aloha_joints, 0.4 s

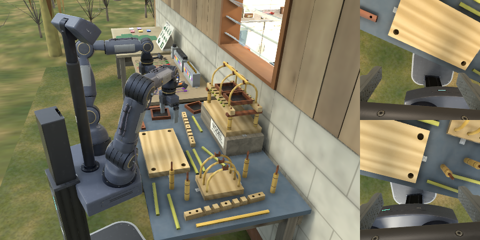R joints -26 11 7 100 -18 81 38, 364 -100 372, 0 0 -100, 0 -100 0, 110. L joints -18 10 3 87 -19 91 22, 406 183 425, 0 0 -100, 0 -100 0, 110. Torso joints 573. Base. Camera -331 -1207 1093, 49 72 -50, 83 -56 1
[-0.316, 0.172, 0.044, 1.511, -0.334, 1.587, 0.376, 1.00, -0.454, 0.197, 0.120, 1.740, -0.319, 1.412, 0.658, 1.00, 0.573, 0.000, 0.000, 0.000]

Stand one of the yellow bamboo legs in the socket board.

[-0.317, 0.169, 0.044, 1.512, -0.334, 1.587, 0.377, 1.00, -0.456, 0.195, 0.121, 1.742, -0.319, 1.412, 0.660, 1.00, 0.573, 0.027, -0.049, 0.143]
